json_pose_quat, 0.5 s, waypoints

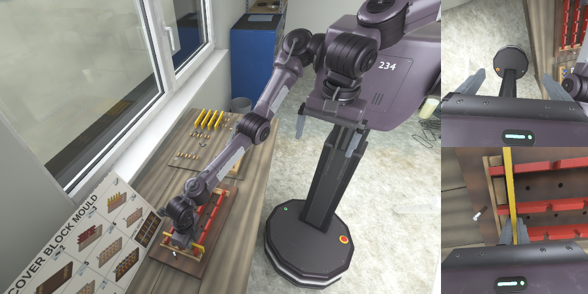R 635 -306 57, 0 0 -100, -97 -26 0, 8. L 376 -24 479, 0 0 -100, 0 -100 0, 110. Base. Camera 854 46 854, -58 -47 -66, -60 80 -5
{"right": {"position": [0.635, -0.306, 0.057], "rotation": [0.000, 0.793, -0.609, 0.000], "gripper": 0.008}, "left": {"position": [0.376, -0.024, 0.479], "rotation": [0.001, -1.000, 0.000, 0.001], "gripper": 0.110}, "base": [0.000, 0.000, 0.000]}

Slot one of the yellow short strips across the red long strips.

{"right": {"position": [0.634, -0.306, 0.055], "rotation": [0.001, 0.790, -0.613, 0.001], "gripper": 0.000}, "left": {"position": [0.376, -0.023, 0.479], "rotation": [0.000, -1.000, 0.000, 0.001]}, "base": [0.000, 0.001, 0.000]}
